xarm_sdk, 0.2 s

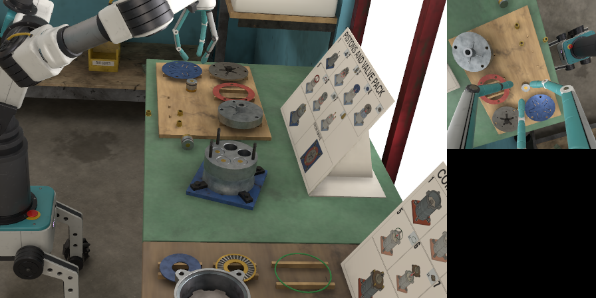R 568 -48 138, 0 -1 -100, -61 79 -1, 44, tips 0 -28 199, 24 14 200, -24 14 200. Base. Camera 353 -1747 908, 16 83 -53, 99 -13 9
arm.set_servo_cartesian([568.0, -48.2, 137.6, -179.6, -0.4, -142.1])
arm.set_gripper_position(212)
arm.move_thumb(0.0, -28.3, 199.4)
arm.move_index(24.3, 14.3, 199.7)
arm.move_middle(-24.4, 14.3, 199.8)
base.move(0.0, 0.0, 0.0)

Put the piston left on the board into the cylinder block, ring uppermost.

arm.set_servo_cartesian([565.8, -14.1, 92.5, -180.0, 0.0, -142.1])
arm.move_index(24.4, 14.3, 199.6)
arm.move_middle(-24.5, 14.2, 199.8)
base.move(0.0, 0.1, 0.0)
